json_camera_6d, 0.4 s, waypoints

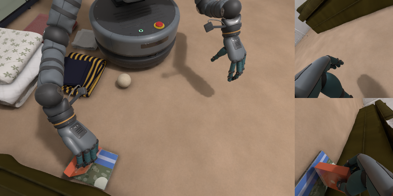R -205 185 491, -26 80 53, 90 40 -16, 20, tips 16 27 124, 21 63 125, 4 62 125, -12 60 122, -28 59 109. L 319 -126 648, -3 49 87, -45 -79 42, 96, tips 15 12 123, 21 -106 124, 4 -106 125, -13 -107 122, -28 -104 102. Camera 650, 3 -49 -87
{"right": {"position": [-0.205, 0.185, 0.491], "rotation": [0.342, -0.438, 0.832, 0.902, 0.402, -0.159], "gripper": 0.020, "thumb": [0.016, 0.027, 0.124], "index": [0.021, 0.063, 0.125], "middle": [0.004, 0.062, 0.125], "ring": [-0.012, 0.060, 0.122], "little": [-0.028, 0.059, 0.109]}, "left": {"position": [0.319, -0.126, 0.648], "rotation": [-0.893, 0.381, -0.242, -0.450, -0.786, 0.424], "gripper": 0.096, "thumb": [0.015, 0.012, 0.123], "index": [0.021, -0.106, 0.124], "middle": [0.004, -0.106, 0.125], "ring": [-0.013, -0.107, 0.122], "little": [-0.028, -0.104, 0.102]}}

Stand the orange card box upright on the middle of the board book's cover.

{"right": {"position": [-0.203, 0.188, 0.494], "rotation": [0.302, -0.350, 0.887, 0.898, 0.416, -0.142], "gripper": 0.005, "thumb": [0.015, 0.047, 0.118], "index": [0.020, 0.051, 0.122], "middle": [0.004, 0.057, 0.123], "ring": [-0.013, 0.056, 0.120], "little": [-0.028, 0.059, 0.109]}, "left": {"position": [0.319, -0.126, 0.649], "rotation": [-0.893, 0.380, -0.242, -0.450, -0.785, 0.425], "gripper": 0.096, "thumb": [0.015, 0.012, 0.123], "index": [0.021, -0.106, 0.124], "middle": [0.004, -0.106, 0.125], "ring": [-0.013, -0.107, 0.122], "little": [-0.028, -0.104, 0.102]}}
